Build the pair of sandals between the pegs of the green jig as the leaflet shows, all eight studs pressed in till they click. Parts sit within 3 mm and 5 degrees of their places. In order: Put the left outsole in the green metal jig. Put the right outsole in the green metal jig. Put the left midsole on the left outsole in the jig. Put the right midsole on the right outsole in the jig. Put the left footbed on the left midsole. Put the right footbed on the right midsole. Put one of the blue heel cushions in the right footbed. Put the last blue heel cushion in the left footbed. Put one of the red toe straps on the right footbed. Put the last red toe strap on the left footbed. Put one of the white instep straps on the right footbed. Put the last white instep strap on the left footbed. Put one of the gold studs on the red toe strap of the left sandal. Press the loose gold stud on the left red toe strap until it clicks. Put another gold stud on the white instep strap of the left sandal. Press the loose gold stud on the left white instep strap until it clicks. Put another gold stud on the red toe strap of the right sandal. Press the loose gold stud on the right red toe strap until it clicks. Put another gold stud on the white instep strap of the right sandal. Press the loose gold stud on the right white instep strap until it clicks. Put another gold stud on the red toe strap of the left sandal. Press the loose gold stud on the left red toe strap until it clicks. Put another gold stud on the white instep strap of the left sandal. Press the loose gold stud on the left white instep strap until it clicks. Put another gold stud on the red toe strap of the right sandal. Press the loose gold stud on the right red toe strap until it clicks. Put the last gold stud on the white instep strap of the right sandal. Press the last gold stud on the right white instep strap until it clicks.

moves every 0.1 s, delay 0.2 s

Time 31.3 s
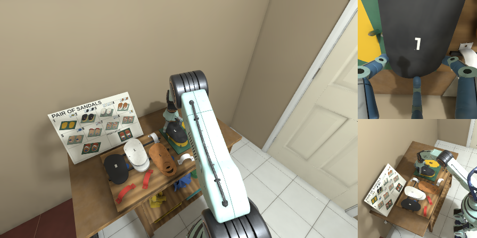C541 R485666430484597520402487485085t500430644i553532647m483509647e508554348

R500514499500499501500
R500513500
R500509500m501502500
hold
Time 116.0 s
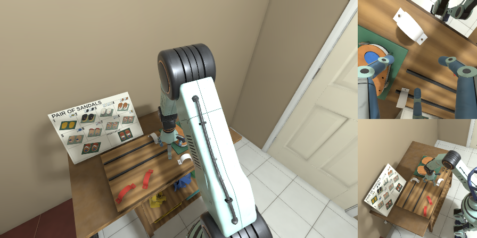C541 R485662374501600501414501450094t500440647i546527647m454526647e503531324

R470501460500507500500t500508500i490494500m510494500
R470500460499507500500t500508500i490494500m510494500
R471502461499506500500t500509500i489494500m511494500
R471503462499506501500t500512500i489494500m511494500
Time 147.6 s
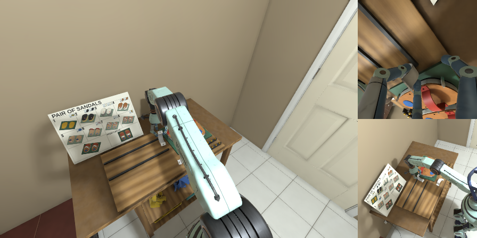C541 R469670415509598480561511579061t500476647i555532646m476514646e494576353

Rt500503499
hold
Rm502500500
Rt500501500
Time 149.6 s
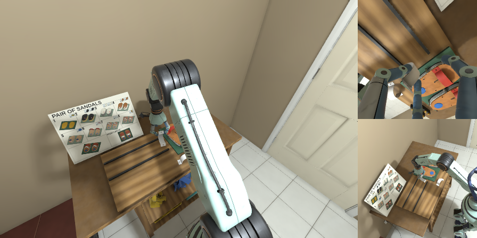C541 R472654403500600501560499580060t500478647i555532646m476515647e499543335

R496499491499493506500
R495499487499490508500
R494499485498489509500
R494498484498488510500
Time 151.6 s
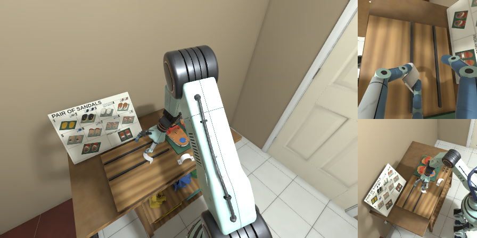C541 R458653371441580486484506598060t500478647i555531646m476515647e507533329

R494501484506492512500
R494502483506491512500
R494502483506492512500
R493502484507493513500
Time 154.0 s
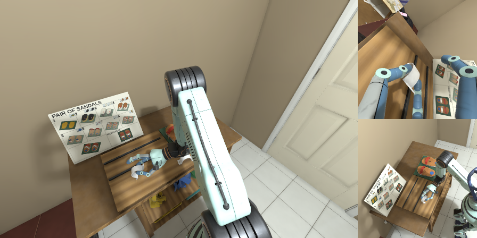C541 R451660347411540478460454579060t500478647i555531646m476515647e505550344

R512509503t500498500
R511510503m502499500
R510511503t500501500m502499500
R509512502m502499500
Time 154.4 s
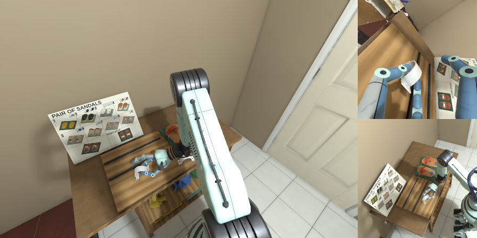C541 R456663348411539478460454579060t500476647i555531646m477513647e509553347

R508513502m502499500
R507512502
R505511501500500500500
R504509501m502499499
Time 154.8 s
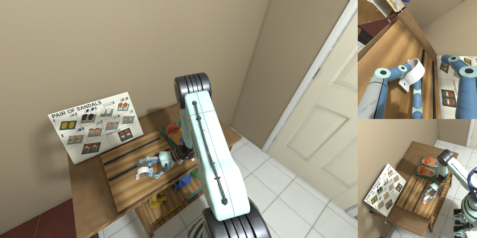C541 R461669349411539478460454579058t500477647i555531646m479512647e511558351

hold
hold
R500500500
Rt500501499m501498499
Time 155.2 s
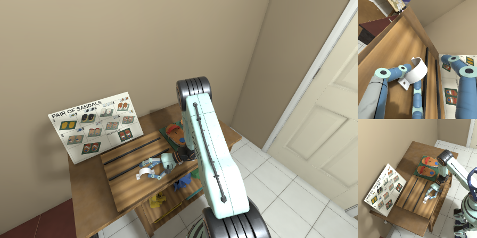C541 R462672350411539478460454579057t500477647i555531646m480512647e512561353

Rt500499499i496498500m498500499
hold
Rm498501500
Rt500497500i497498500m498502500
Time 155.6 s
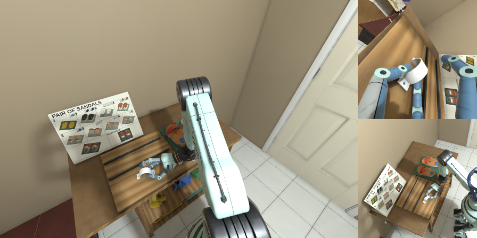C541 R462672350411539478460454579056t500477646i553531646m480511646e512561353

Rt500497501i497498501m498502501
Rt500496501i497498501m497502501
Rt500496500i497498500
Rt500497500i496498500m498501500
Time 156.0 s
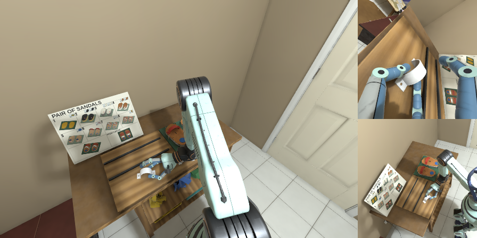C541 R462672350411539478460454579057t500474646i550529647m478513646e512561353

Rm498501500
Ri497498500
Ri497498500
Ri497498500
Ri497498500
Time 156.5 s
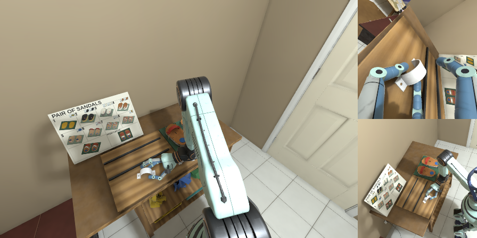C541 R462672350411539478460454579058t500470646i545526647m474515647e512561353

R500499500i486492500
R500491500501500496500i486492500
R499483499502500492500i486492500
R497481498503500488500i490495499
R496485498504500485500
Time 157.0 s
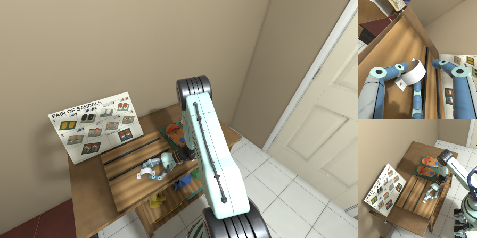C541 R462671350412542478459454579050t500470646i534519647m474515647e512559352

R495488499504499484500
R495491499504499483500i499499500
R495494499504500483500
R495496499505500483500
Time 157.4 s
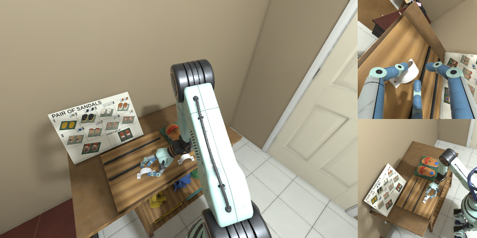C541 R461664349422560481450459576043t500470646i525515646m474515647e509543340

R495497498505499483500
R494498498504499483500
R494498498504500484500
R495498498504500483500
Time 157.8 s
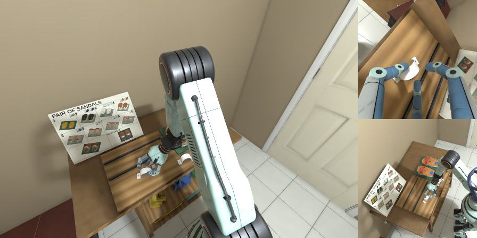C541 R459663349443581486439470573043t500470647i525514646m474515647e503531324

R495499499504499483500
R494499499504499483500
R494499499504500483500
R494498499505500483500
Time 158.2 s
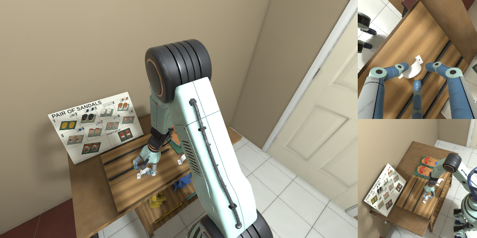C541 R457663349465593491432481571043t500470647i525514646m474515647e498528316

R494499499505500483500
R495499499504500484500
R497500499503500487500
R498500500502500491500
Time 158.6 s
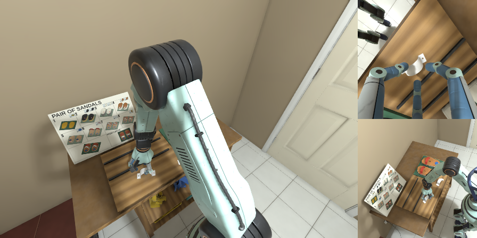C541 R455662348486599497429492570043t500470647i525514646m474515647e494527312

R499500500502500495500
R500500500
hold
hold
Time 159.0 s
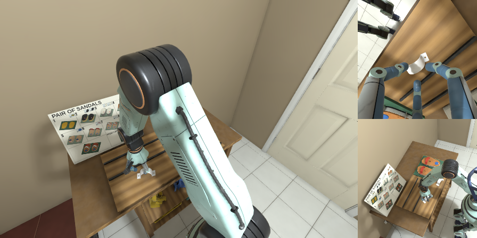C541 R454662348500600500429499570043t500470647i525514646m474515647e490529311

R500504501500503500500
R499509502500506500500
R499510502
R499509501
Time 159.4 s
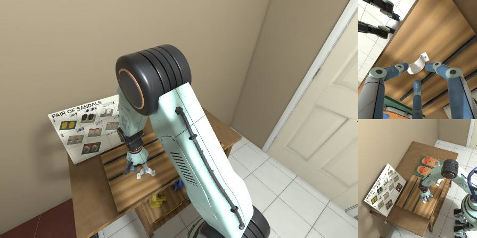C541 R454662348500600501430499571043t500470647i525514646m474515647e490529311

R500509500
R500509500
R500508500
R500506500
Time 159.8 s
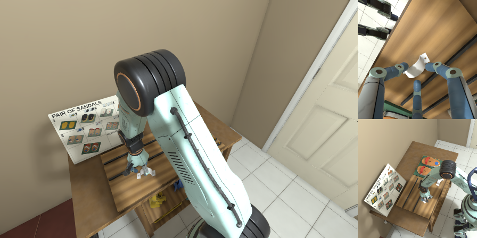C541 R454667349500600501432500574043t500470647i525514646m474515647e488532313

hold
R500500500500501500500
hold
hold
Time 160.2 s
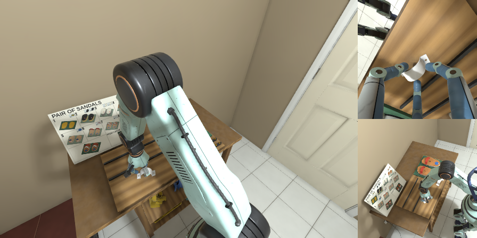C541 R454669349500600501432500574043t500470647i525514646m474515647e486533315

Rt500501500m501499500
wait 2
Rt500501500m501500500
Rm501500500
Rt500501500
Rt500501500m501499500
Rt500501500
Rt500501500
Rt500502500m501500500
Rm501500500
Rt500502500
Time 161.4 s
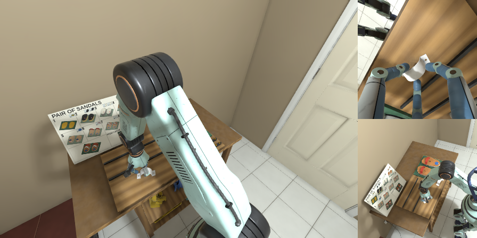C541 R454669349500600501433500574039t500473646i525514646m476513646e486533315

Rm501499500
hold
Rt500501500
hold
Rt500502500
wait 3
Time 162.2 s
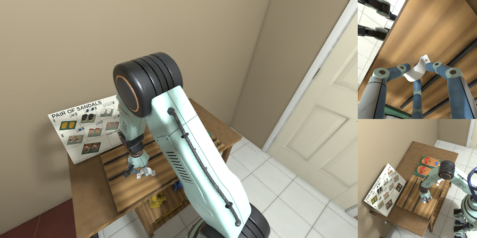C541 R454669349500600501433500574037t500475647i525514646m477513647e486533315

R500489500m501499500
R500476500
R502466501t500500499
R504462503499499500500m501499500
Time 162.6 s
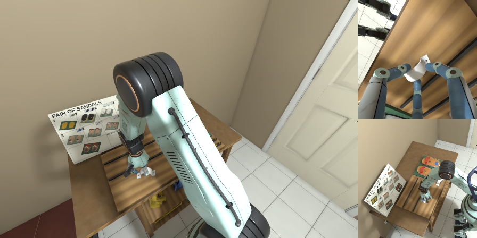C541 R454667349500600501433499574037t500476647i525514646m477513647e487532314

R509469510499498500500
R514480516500498499500
R510491512500498499500
hold
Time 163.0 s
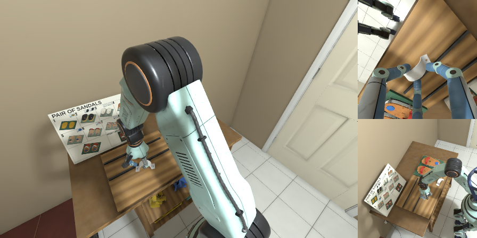C541 R456653351500600500432499573037t500475646i525514646m477513647e495525308

hold
hold
R508500510500499500500
R518499520500497500500
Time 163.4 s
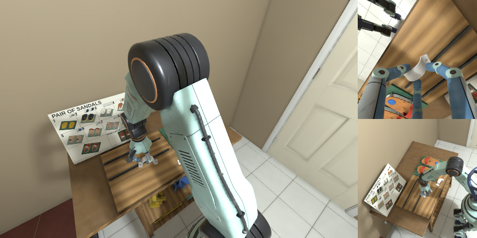C541 R459650354500600500431500572037t500475646i525514646m477513647e497524308

R527500530500496500500
R531500535500495500500
R533500537500494500500
R533500538500494499500
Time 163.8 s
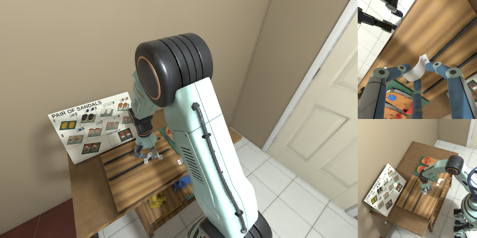C541 R466650362500600500428500569037t500475646i525514646m477513647e499525311

R534500538500495499500
R533500538500495500500
R533500538501494500500
R534501539501494499500
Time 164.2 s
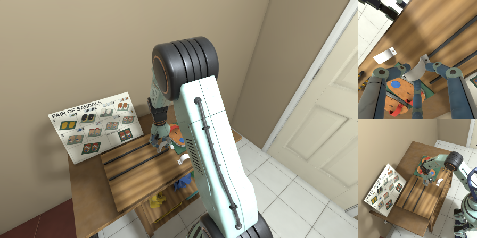C541 R481650379500600499422501563037t500475646i525514646m477513647e504528320

R533500537500495499500
R534500538500495500500
R534500539501494500500
R534500539501494499500
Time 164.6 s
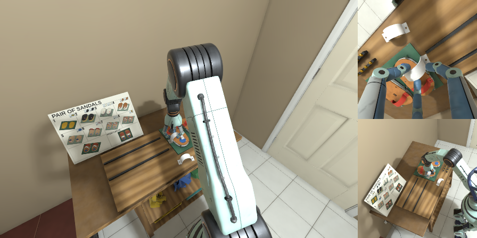C541 R497650397501600499417501555037t500475646i525514646m477513647e511534332

R533500538501494499500
R533502538500494500500
R533506538500495500500
R530511534501496499500
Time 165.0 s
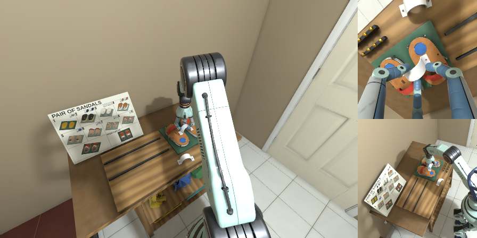C541 R511650412501600499412501548037t500475646i525514646m477513647e516540340

R522515525501497499500
R513516515
R505509506
hold
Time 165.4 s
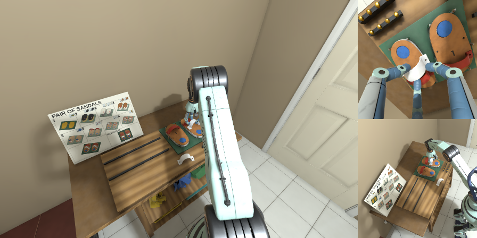C541 R523654427501600499409502542037t500475646i525514646m477513647e523552350

hold
hold
R500501500
hold
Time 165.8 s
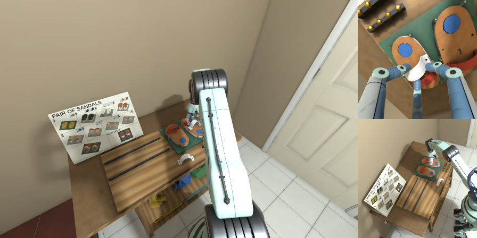C541 R525657428502600500409502542037t500475646i525514646m477513647e523554351

R500501500
hold
hold
hold
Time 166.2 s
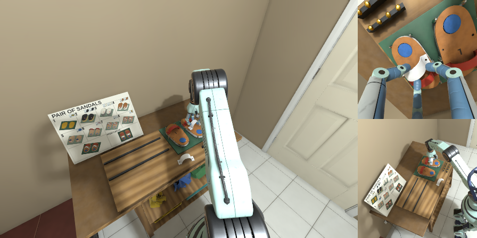C541 R525657428502600500409502542037t500475646i525514646m477513647e523554351

R500504500502499502500
R501509499504498503500
R501510499
R501508499
